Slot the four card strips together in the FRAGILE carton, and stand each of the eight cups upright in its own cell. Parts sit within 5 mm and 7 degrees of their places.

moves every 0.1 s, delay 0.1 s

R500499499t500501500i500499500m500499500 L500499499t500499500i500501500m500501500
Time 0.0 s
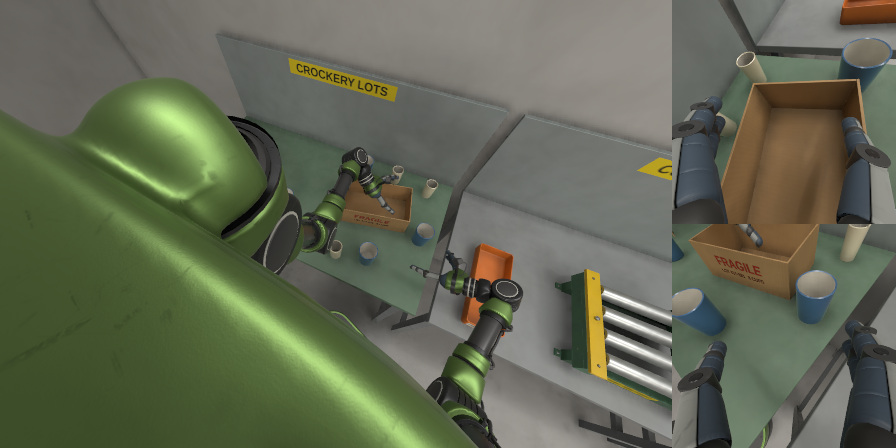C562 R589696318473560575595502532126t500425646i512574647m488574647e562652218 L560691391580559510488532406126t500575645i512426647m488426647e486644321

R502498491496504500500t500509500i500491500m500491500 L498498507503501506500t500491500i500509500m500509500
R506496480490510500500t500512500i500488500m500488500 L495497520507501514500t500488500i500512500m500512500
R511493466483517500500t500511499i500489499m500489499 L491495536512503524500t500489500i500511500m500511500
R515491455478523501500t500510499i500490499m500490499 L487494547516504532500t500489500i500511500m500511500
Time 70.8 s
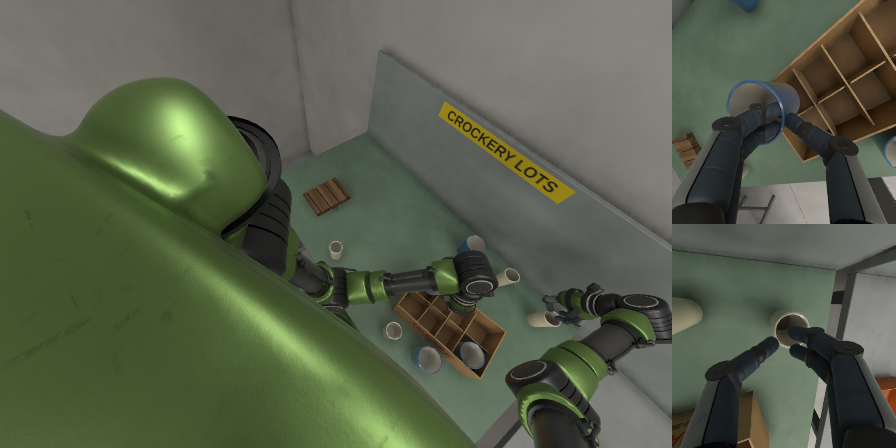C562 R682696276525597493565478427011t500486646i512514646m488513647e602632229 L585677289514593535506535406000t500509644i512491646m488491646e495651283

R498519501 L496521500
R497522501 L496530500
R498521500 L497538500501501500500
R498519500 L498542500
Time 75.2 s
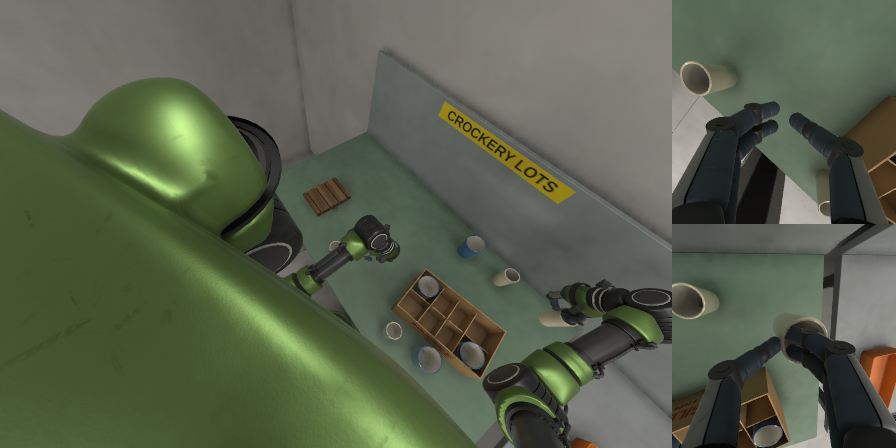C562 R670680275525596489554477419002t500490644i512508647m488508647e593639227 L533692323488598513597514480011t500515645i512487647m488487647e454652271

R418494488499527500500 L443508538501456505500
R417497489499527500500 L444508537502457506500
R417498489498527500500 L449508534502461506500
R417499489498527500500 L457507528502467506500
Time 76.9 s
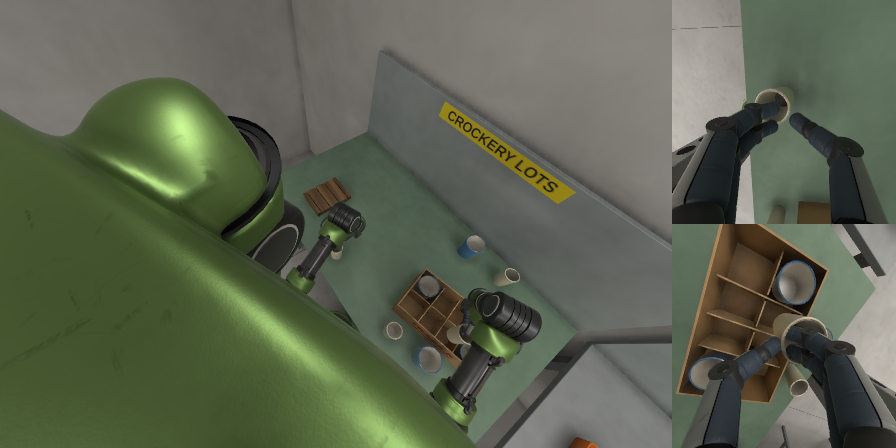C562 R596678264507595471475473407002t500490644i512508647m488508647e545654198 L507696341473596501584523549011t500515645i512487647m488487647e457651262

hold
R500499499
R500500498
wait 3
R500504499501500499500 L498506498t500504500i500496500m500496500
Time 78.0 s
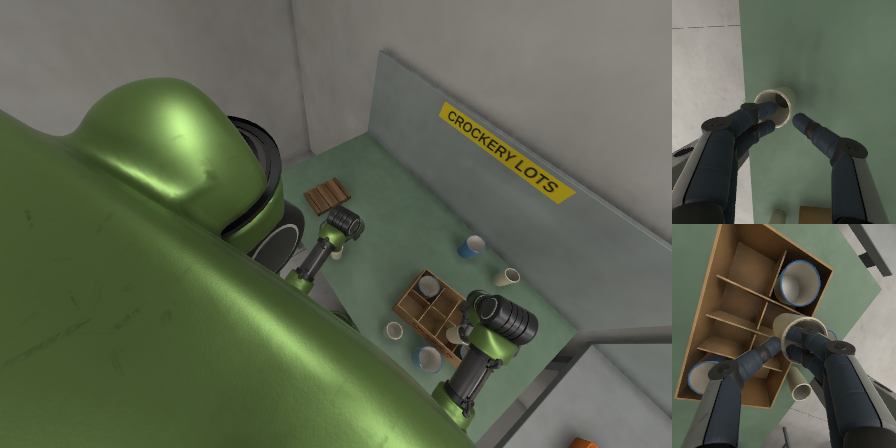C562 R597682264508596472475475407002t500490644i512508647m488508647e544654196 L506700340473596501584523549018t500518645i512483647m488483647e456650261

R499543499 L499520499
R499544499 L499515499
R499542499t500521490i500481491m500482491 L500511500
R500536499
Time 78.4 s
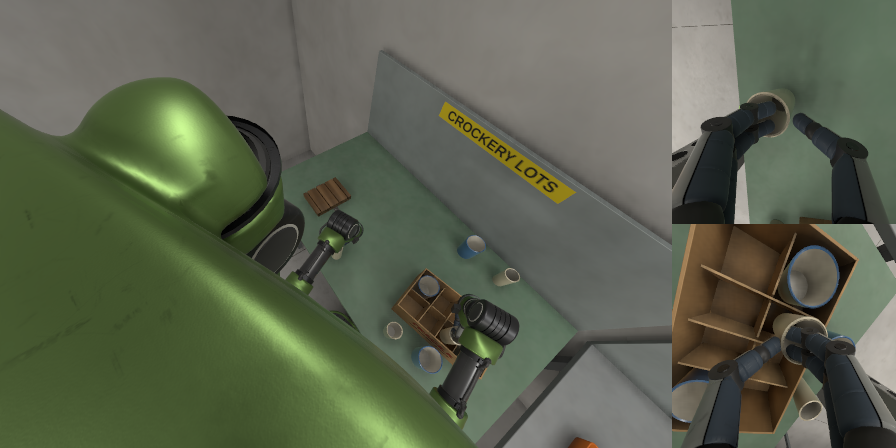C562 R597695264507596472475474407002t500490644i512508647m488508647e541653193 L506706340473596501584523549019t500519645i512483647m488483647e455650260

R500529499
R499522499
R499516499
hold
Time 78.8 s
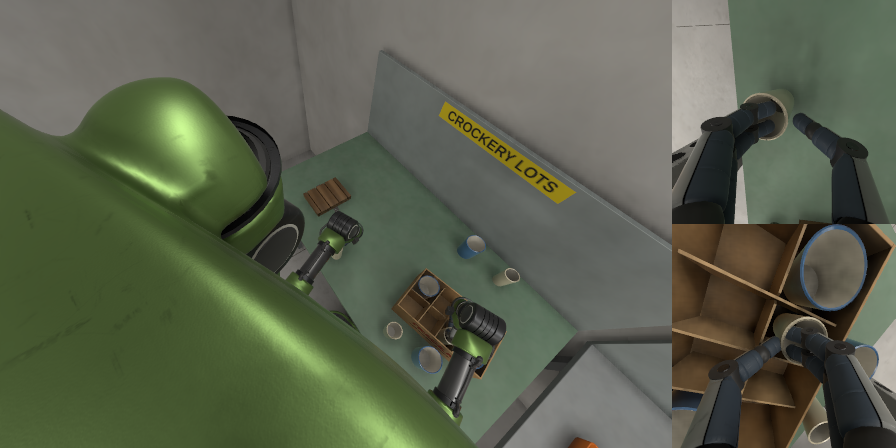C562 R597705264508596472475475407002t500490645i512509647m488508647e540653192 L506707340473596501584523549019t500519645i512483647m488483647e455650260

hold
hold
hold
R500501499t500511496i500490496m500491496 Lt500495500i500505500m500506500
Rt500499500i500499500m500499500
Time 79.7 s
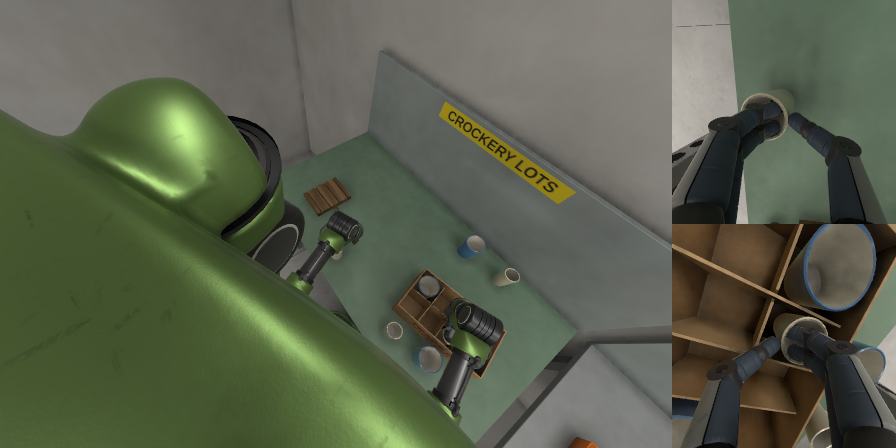C562 R597706264508596472475475406007t500487645i512511647m488511647e540653191 L506707340474596501584523549006t500513646i512489647m488490647e456650260

R498473500502495499500i500503499 Lt500496498i500504498m500505497
R496466501504491497500m500502500 L499500499t500487493i500510495m500511494
R491466502508482494500 Lt500478489i500514493m500517493
R487472502512473492500 Lt500477488i500516492m500518492
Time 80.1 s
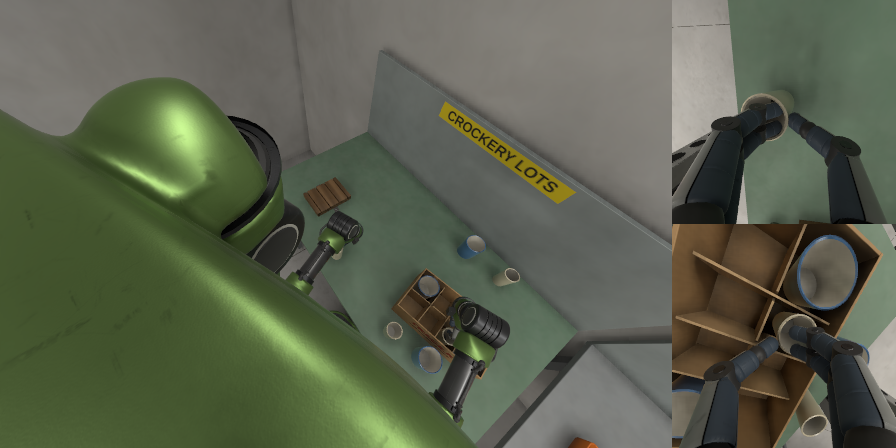C562 R596698264511596475480478405012t500485645i512514647m488514647e540653190 L506707340473596501584523549003t500511645i512491646m488492646e455650260

R484481502515466490500 Lt500479489
R483488502517463488500t500499500
R482493503517461488500
R482496503517461487500 Li500517492
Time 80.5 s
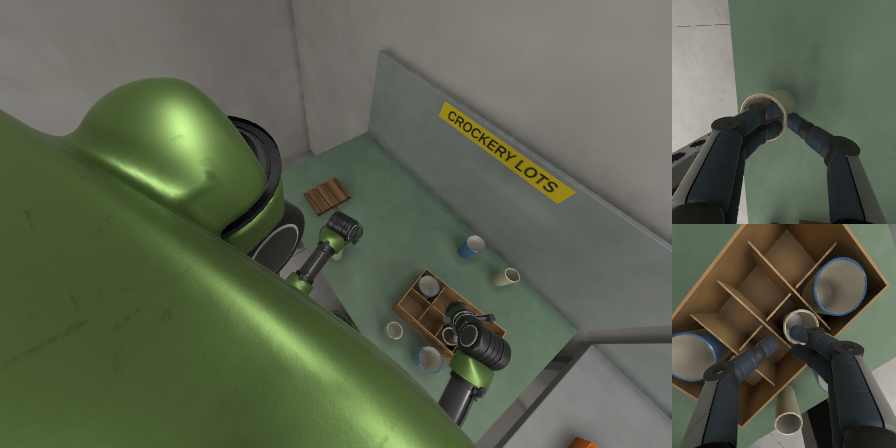C562 R592693265526596497514493401013t500484645i512515646m488515647e533650181 L506707340474596501584523549001t500510644i512491646m488492646e456650260

R483497504516460486500
R483498504514460485500
R484498504511460483500
R484498504508460481500 L500498500
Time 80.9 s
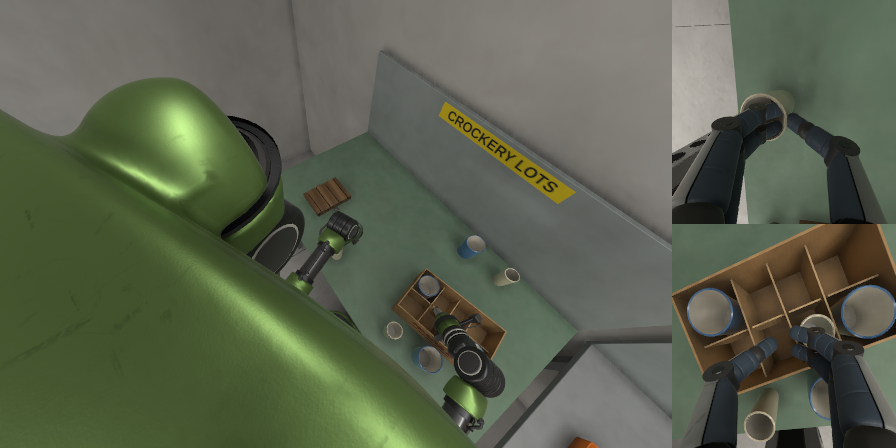C562 R587692267535590526554503416014t500484645i512515646m488515647e523645172 L506707340474596501584523549001t500510644i512491646m488492646e456650260

R484498505503461479500 L500491500
R484498505498461478500 L500481500
R484499504493462478500 L500465499
R485499503489463478500 L502451498500501500500
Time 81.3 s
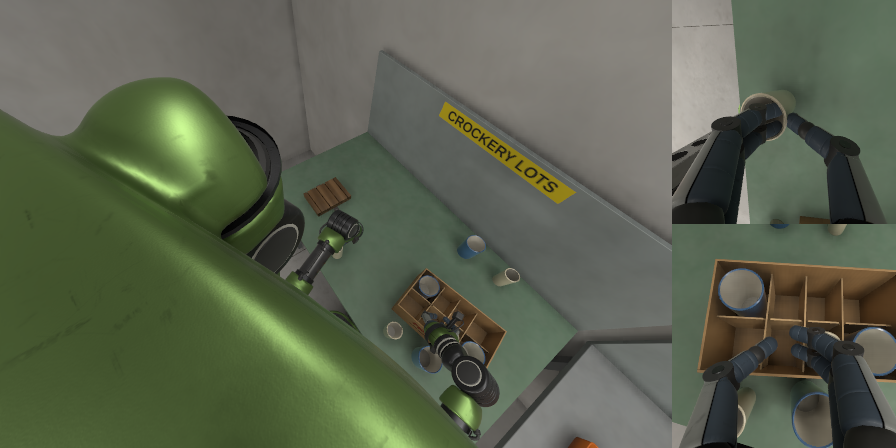C562 R582691269539581544583490446014t500484645i512515646m488515647e519643170 L506704340474596501584522549001t500510644i512491646m488492646e456650260

R487499503485463478500 L509438493500506500500
R488498503483464478500 L519434486500513500500
R489499502482464479500 L534445475500523501500
R490499501482465479500 L546461465499532502500
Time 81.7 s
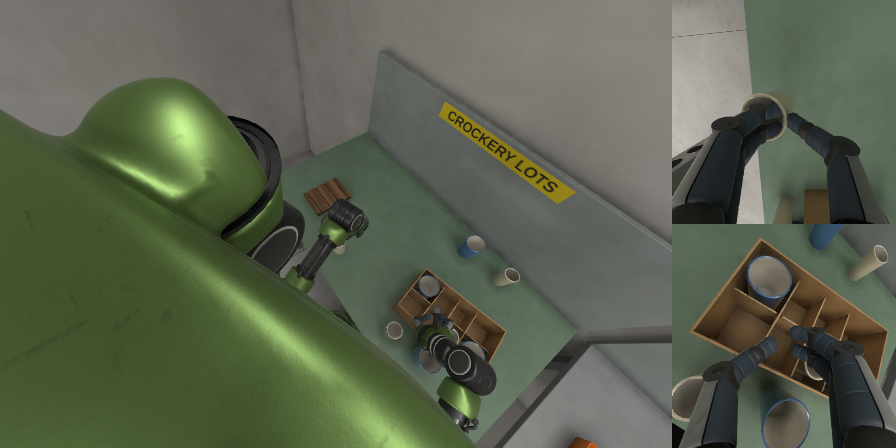C562 R578691270540578548592463485014t500484645i512515646m488515647e525644168 L509686338474597504588522543001t500510644i512491646m488492646e456651263

R491499500482465479500 L555478458499539502500
R492499500482465479500 L559489454499542502500
R493499498482465479500 L562495453499543501500
R494499498482465478500 L562498452499544501500
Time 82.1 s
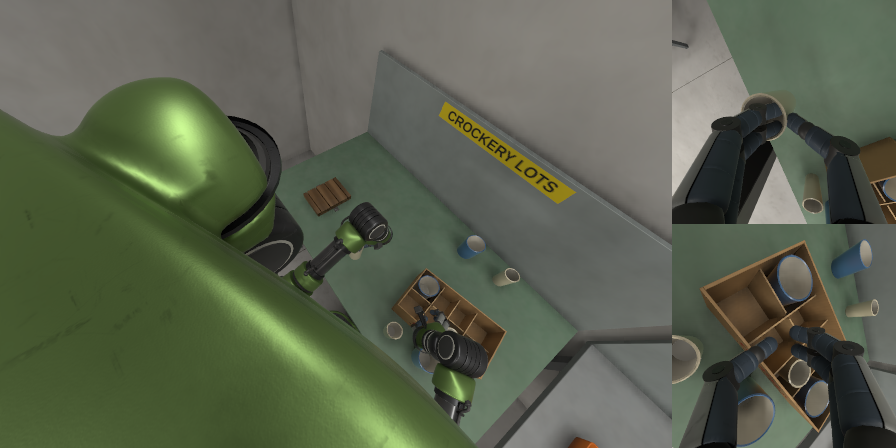C562 R575690270539578548578444528014t500484645i512515646m488515647e533646169 L526678326475596514597524505001t500510644i512491646m488492646e456652271

R495499496482465478500 L563498452500544501500
R496500496482465478500 L562499452500544501500
R497500494482465479500 L562499452500544501500
R498500493482465479500 L562499452500544501500
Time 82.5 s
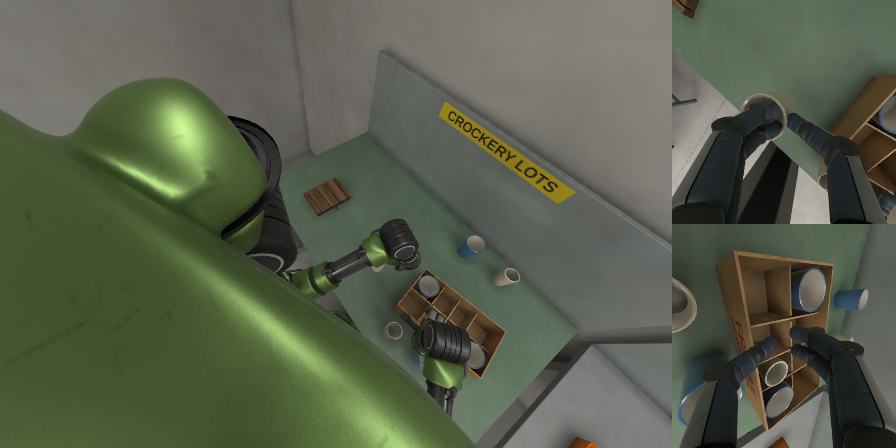C562 R574690269539578549545438564014t500484645i512515646m488515647e540648170 L546677312483595524588526460001t500510644i512491646m488492646e463654279

R499500492482466479500 L561498453500544501500t500481490i500517491
R500501492482466478500 L560498454500542500500
R501501491482465478500 L552498460500537500500
R502501490482465478500 L542499467500530500500
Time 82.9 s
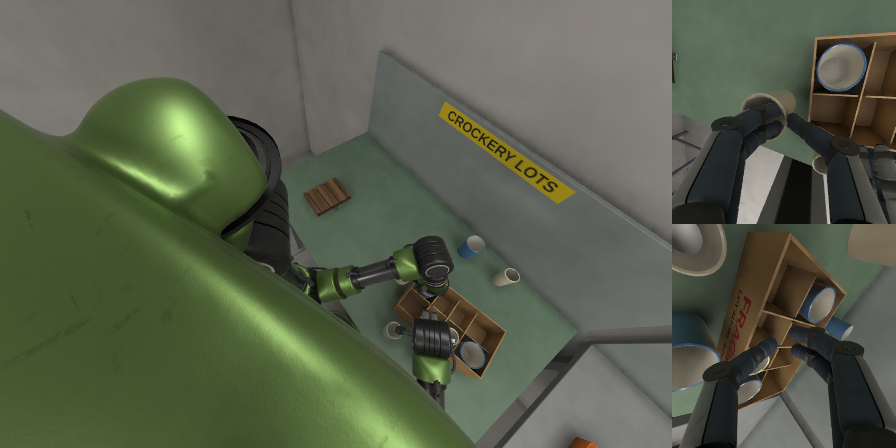C562 R573691267539578548503447584014t500484645i512515646m488515647e545648170 L565677298494595531560528425001t500510644i512491646m488492646e477654283

R503501489482465478500 L527499478500520500500
R504501489482465479500
R505501488481464480500
R506501487480464483500
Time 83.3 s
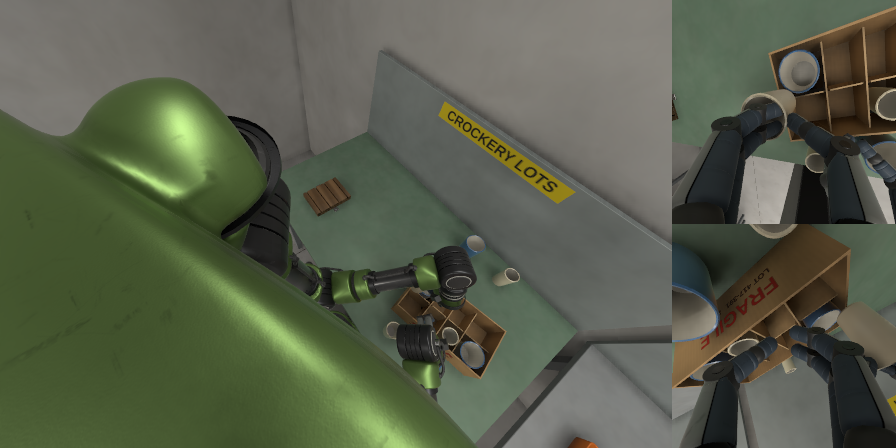C562 R575691264539579548459468585014t500484645i512515646m488515647e549647167 L574677291501595531542528414001t500510644i512491646m488492646e486653284

R507501487479463486500
R508501487478462490500
R510501486478462494500
R511501486478462498500
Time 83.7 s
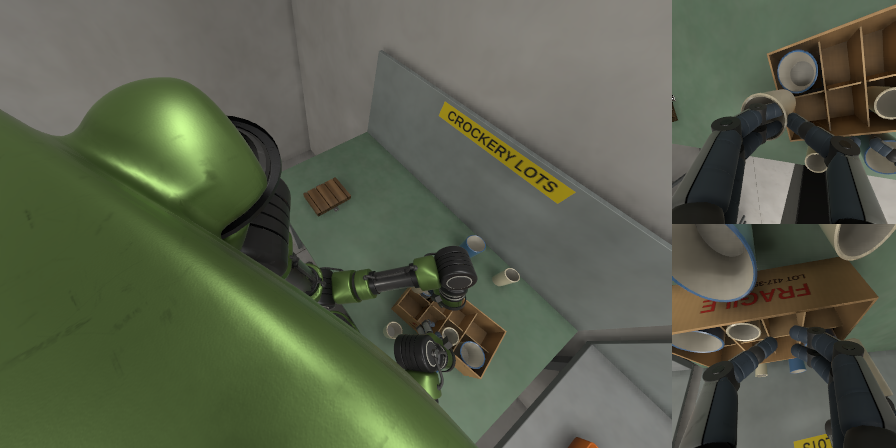C562 R577692260531584544425493566014t500484645i512515646m488515647e551644162 L574677291501595531542528414001t500510644i512491646m488492646e487653284

R511501486478461503500
R510501487479461507500
R511501486481461510500
R512501487484460513500
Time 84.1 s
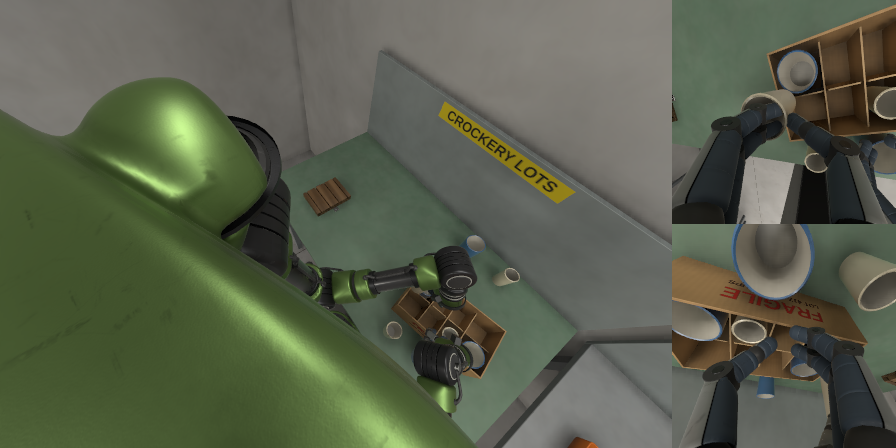C562 R580693256511594532405501530014t500484645i512515646m488515647e540642159 L574677291501595531542528414001t500510644i512491646m488492646e487653284

R513501487487460515500
R513501488489460516500
R513500489491463515500
R512500490493467514500
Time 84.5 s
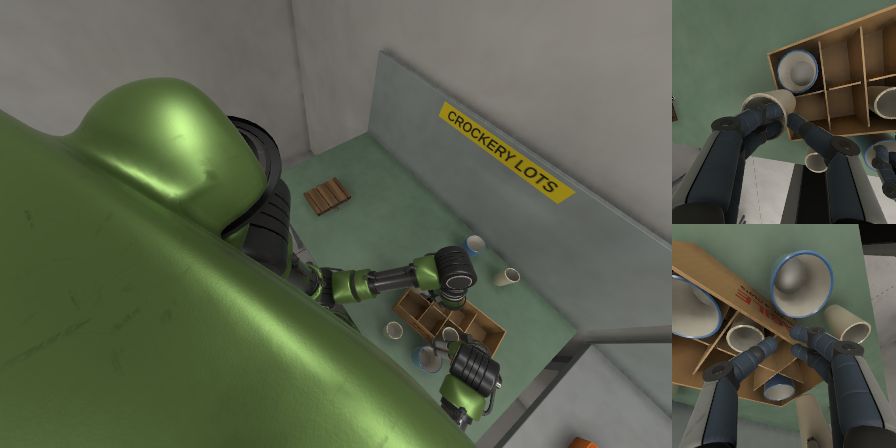C562 R584694252484597517402486489014t500484645i512515646m488515647e526644169 L574677291501595531542528414001t500510644i512491646m488492646e487653284

R509500492496477510500
R505499495
R501499497
hold
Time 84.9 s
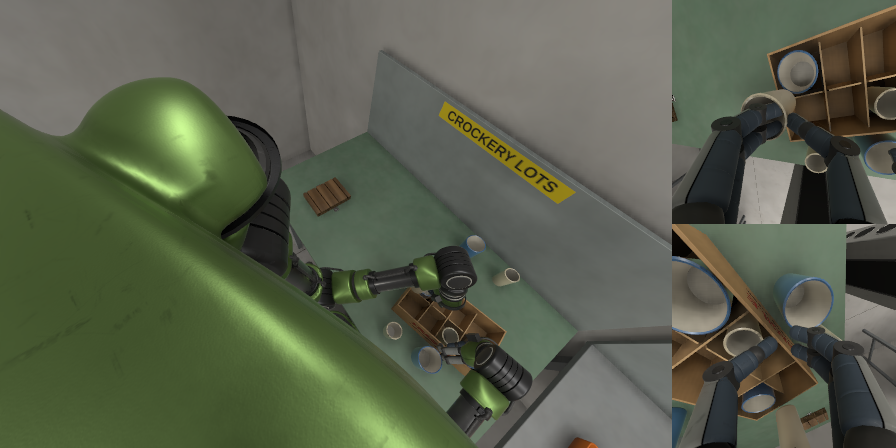C562 R586694249471595507409475467014t500484645i512515646m488515647e524648180 L574677291501595531542528414001t500510644i512491646m488492646e486653283

R498499499500499500500
hold
hold
hold
B502503493
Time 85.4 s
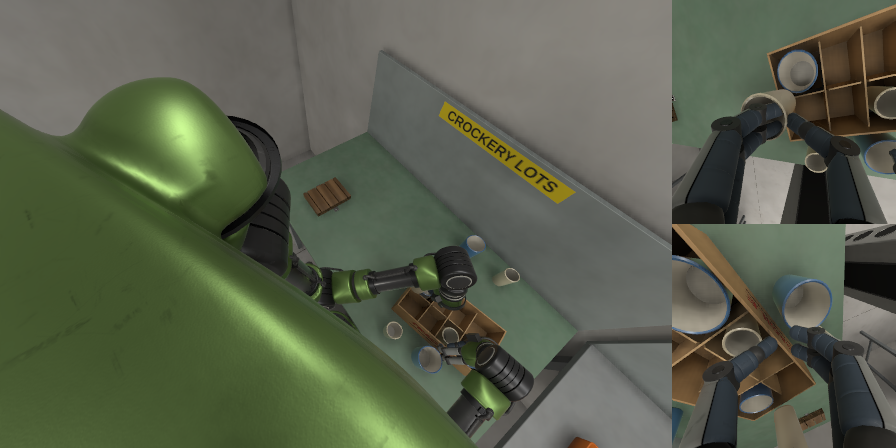C562 R586694249471595506410474465014t500484645i512515646m488515647e524648181 L574677291501595531542528414001t500510644i512491646m488492646e487653284

B505509481
B509515467
B513521455
B517526444
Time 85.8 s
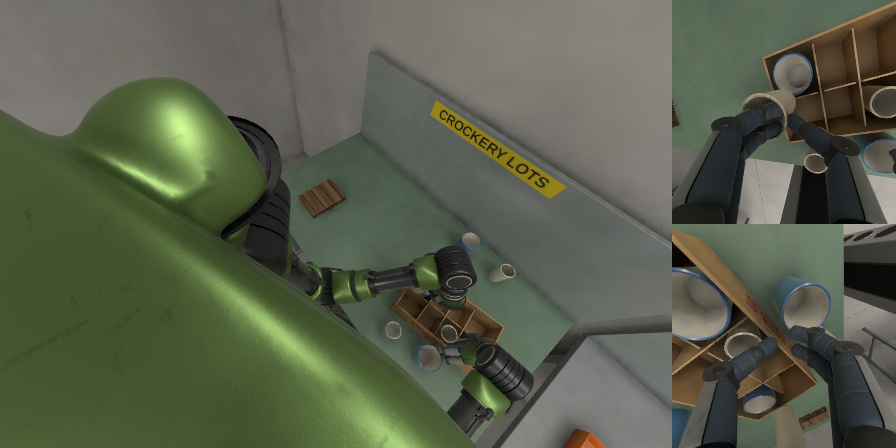C561 R586694250471595507410474465014t500484645i512515646m488515647e524648182 L574677291501595531542528414001t500510644i512491646m488492646e486653285

B520530435
B521532428
B522533424
B523534423
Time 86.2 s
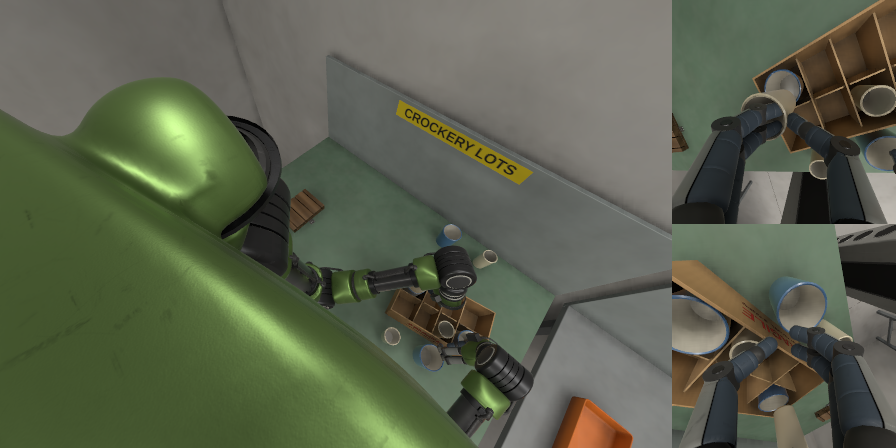C562 R586694249471595506410475465014t500484645i512515646m488515647e525648181 L574677291501595531542528414001t500510644i512491646m488492646e487653283

R500500499 B523533424
B522532428
B520529434
B517525443
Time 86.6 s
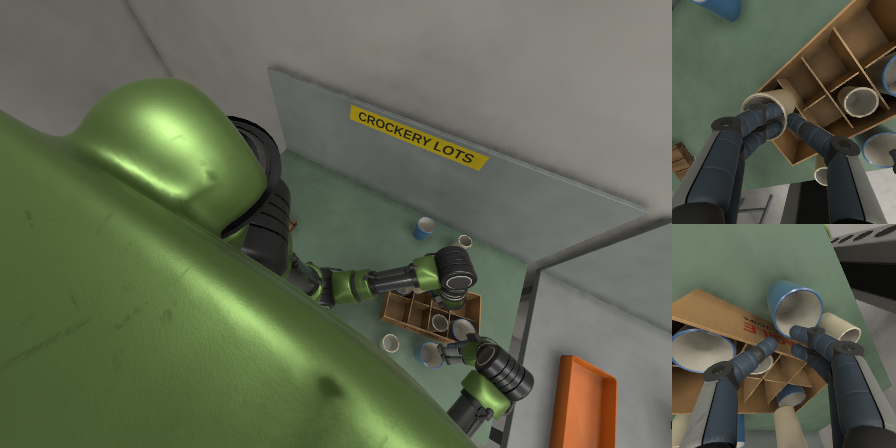C562 R586694249471595506410474465014t500484645i512515646m488515647e524648181 L574677291501595531542528414001t500510644i512491646m488492646e487653283

B513520453
B509515466
Lt500481491i500518491m500518491 B505509479
hold
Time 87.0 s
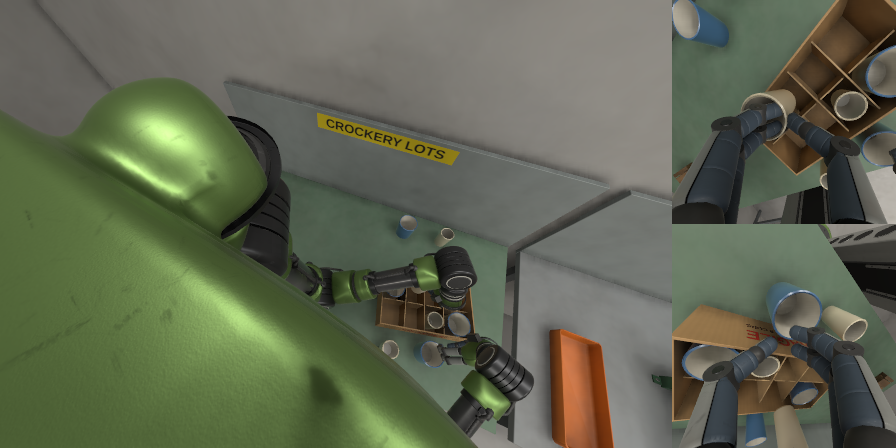C562 R586694248471595506410474466014t500484645i512515646m488515647e524648180 L574677290501595531542527414001t500510644i512491646m488492646e487653282

hold
hold
hold
hold
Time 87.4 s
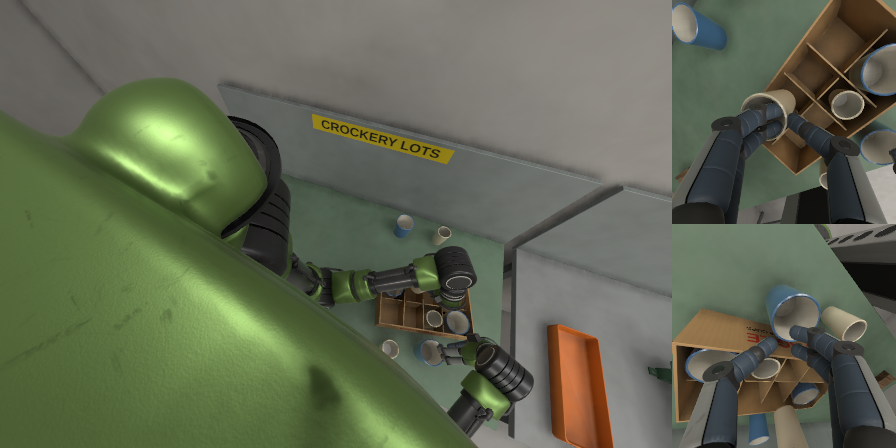C562 R586694249471595506410475465014t500484645i512515646m488515647e524648181 L574677291501595531542528414001t500510644i512492646m488492646e487653284

hold
hold
hold
hold
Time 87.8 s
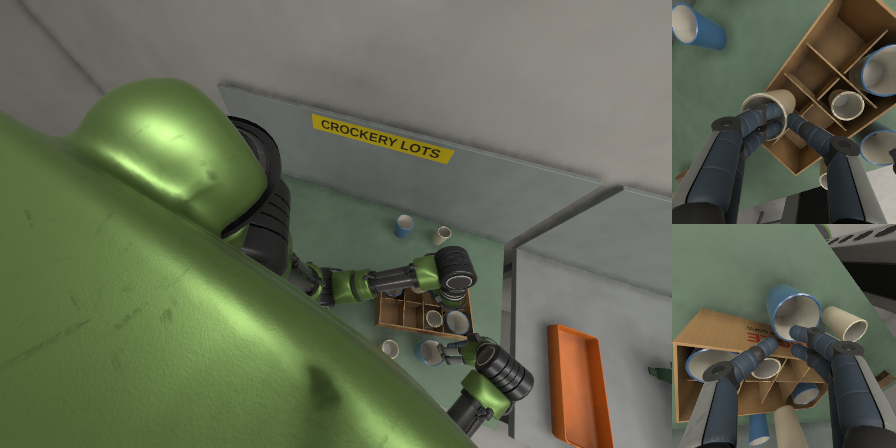C562 R586694249471595506410474465014t500484645i512515646m488515647e524648181 L574677291501595531542528414001t500510644i512492646m488492646e487653283

R500508498t500497500i500503500m500503499 L498506499
R501516498 L498514500499500499500
R500523498m500502500 L498525500
R500524499 L498533500
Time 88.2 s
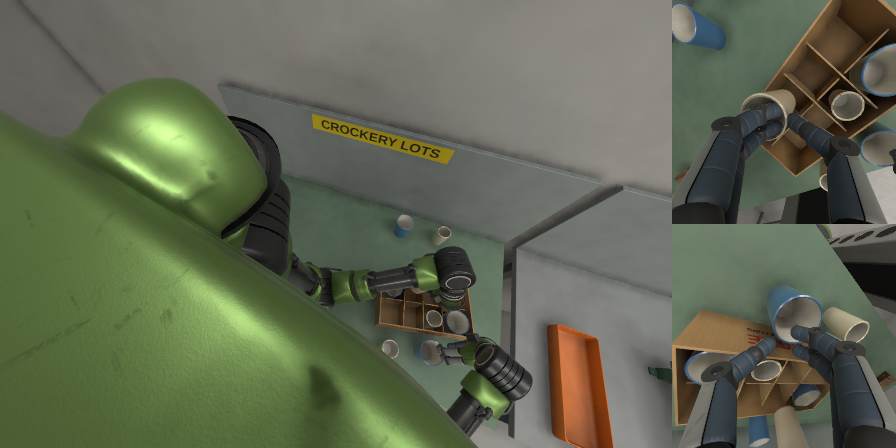C562 R586696249471595506410474465017t500482645i512516646m488516646e524648181 L574679291501595531542527414001t500510644i512492646m488492646e486653284

R499523499 L498539500
R499520499 L498543500
R499515499 L498544500
R499510500 L499542500
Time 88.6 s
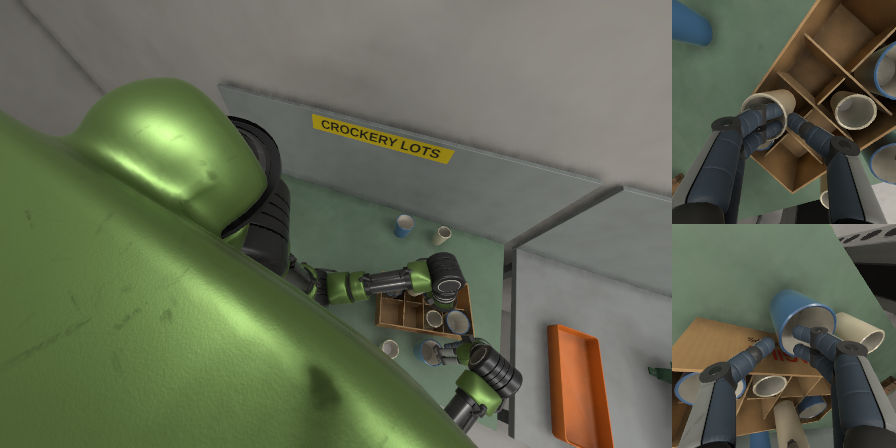C562 R587703249470595506410474465019t500481645i512517646m488517647e523648181 L574690291502595530542527413001t500510644i512492646m488492646e482653283

R499506500 L499536500
L499529499
L499521499
L499515499
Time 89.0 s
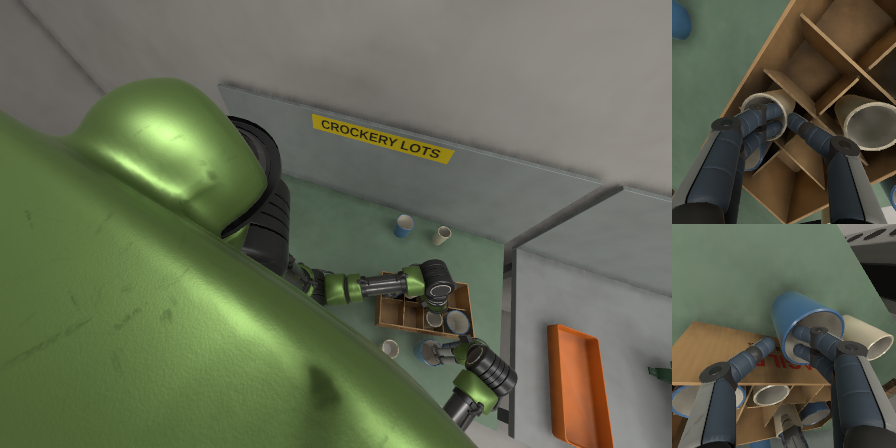C562 R587706249471595506410474465019t500481645i512517646m488517647e523648181 L574702291502595530542527413001t500510644i512492646m488492646e480654283

L499509500
L499504500
hold
hold
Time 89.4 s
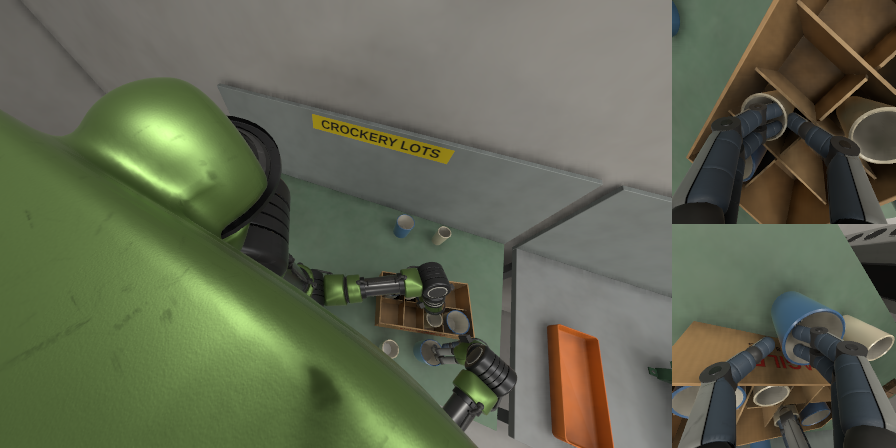C562 R587706249471595506410474465019t500481645i512517646m488517647e523648181 L574706291502595530542526413001t500510644i512492646m488492646e479654283

Rt500504500i500496500m500496500 L499501500t500486494i500514494m500514494
Ri500495500m500495500 Lt500495498i500505498m500505498
Rt500504500i500495500m500495500 Lt500501500i500499500m500499500
Rt500505500i500495500m500495500 L499499500t500502500i500498500m500498500
Ri500495500m500495500 L499494500t500503500i500497500m500497500
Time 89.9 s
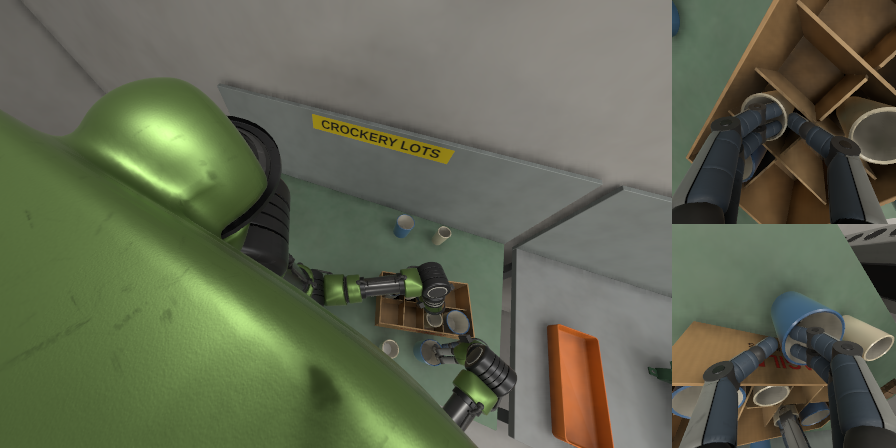C562 R587706249471595506410474465011t500485645i512513647m488513647e524648181 L574706291502595530542526413004t500511645i512490646m488491647e480654283

Rt500505500i500495500m500494500 L499486500
Rt500500501i500495500m500494500 L499475501
Rt500504498i500496498m500496498 L499466506500501498500
Rt500512494i500490495m500491495 L499465524498502495500
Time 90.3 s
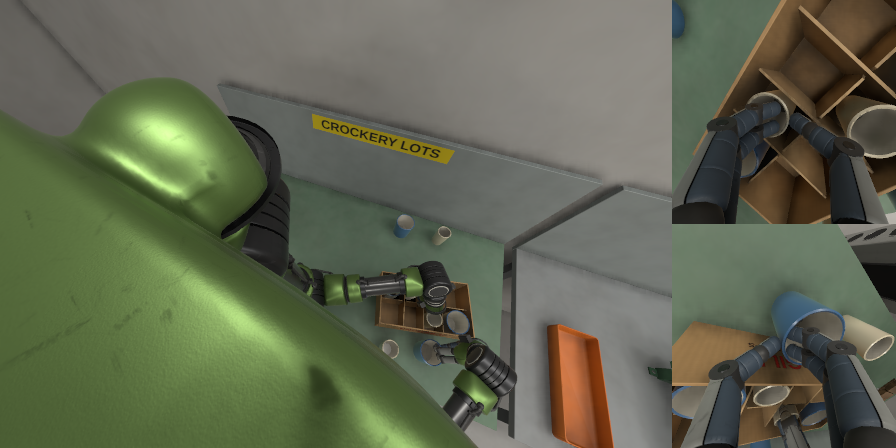C562 R587706249471595506410474465004t500488646i512510647m488509648e523648181 L574703291502595530542526413010t500514645i512488646m488488647e480654283

Rt500521489i500485492m500485492 L500468543497503491500i500498500m500498500
Rt500517492i500488495m500488494 L500477562496504488500t500501501
R499498500t500514493i500490495 L501486573496504486500m500498500
R498491500 L500493579497504486500
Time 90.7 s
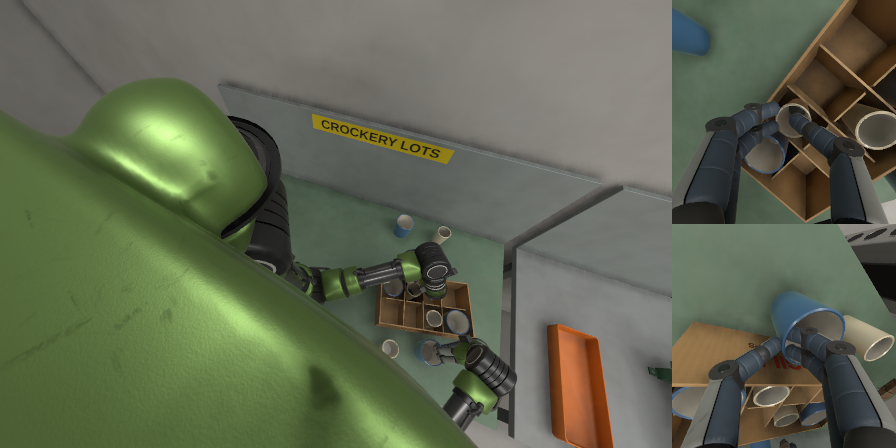C562 R587706249471595506410474465001t500490645i512508646m488508646e523648181 L574693302510596527542521411011t500515645i512486646m488487647e479654284

R498482500 L501497580498504488500
R499467500 L502500580502503493500
R498454500500499500500 L503503579505502498500
R492441505500498500500 L503506577507501503500
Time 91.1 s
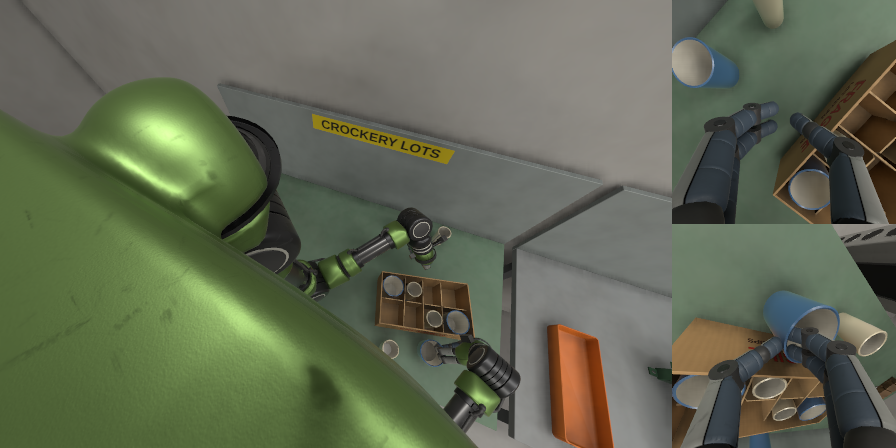C562 R586702249471595506410475466001t500491644i512508646m488509647e524648180 L575692326524594523540512409013t500515646i512486646m488486647e481653288

R482435511499495501500t500514494i500488495m500485493 L502508572508500506500
R466443521499492502500t500516492i500486494m500483492 L502508561507500506500
R452457531498488504500t500518491i500484493m500482491 L501507548506500505500
R441474540498485505500t500519490i500484492m500481490 L500504530504500503500
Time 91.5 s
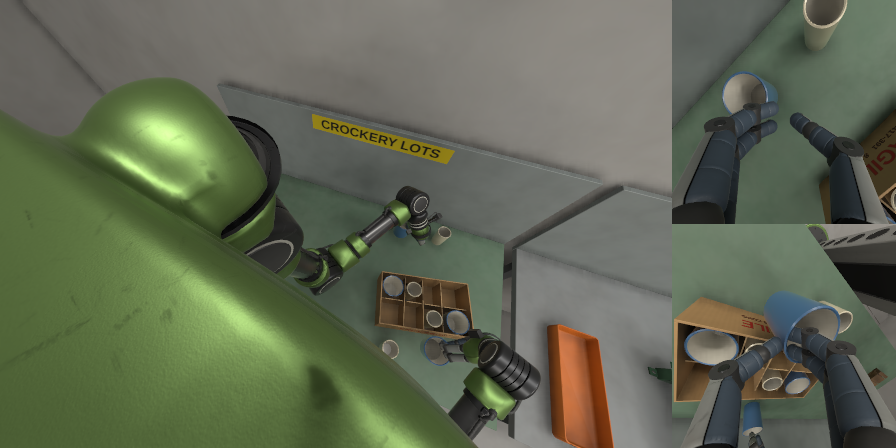C562 R582683252471595505411475462001t500491644i512508646m488509647e527649180 L576694349520593530538520410013t500515646i512486646m488486647e490651297

R438486546498483505500 L499501515t500501500
R446494554498483505500
R458497559498484505500
R472498557498487504500
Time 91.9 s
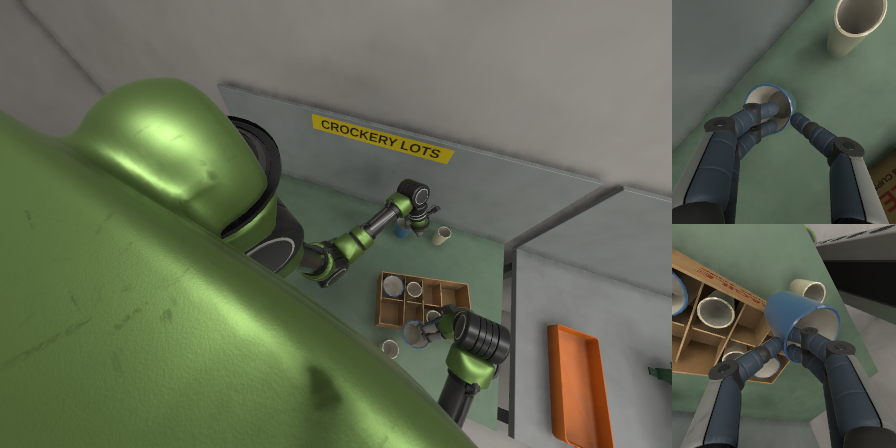C562 R564677265467594497420470448000t500491644i512508646m488509647e540651182 L576695357518593532538524411013t500516646i512486646m488486647e493650300

R483499549498490504500 L500500500
R491499532
hold
R498498505
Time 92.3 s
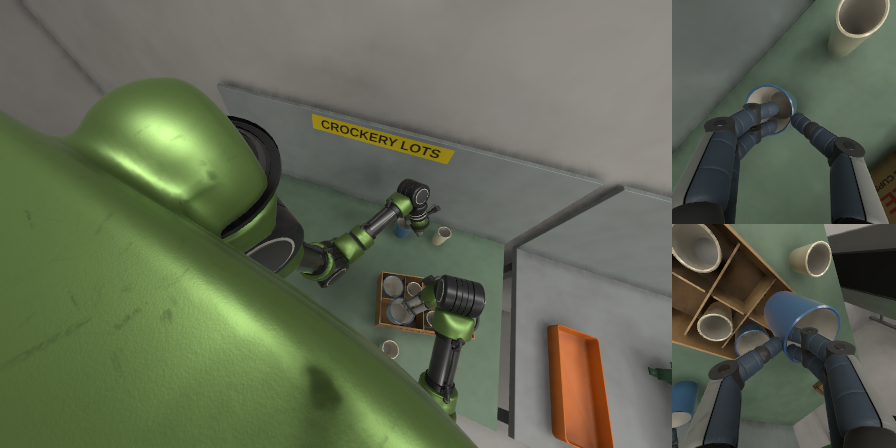C562 R557677280464593490428466440000t500491644i512508646m488509647e547654198 L576695357518593533538524411014t500516646i512486646m488486647e493650300

hold
hold
hold
hold
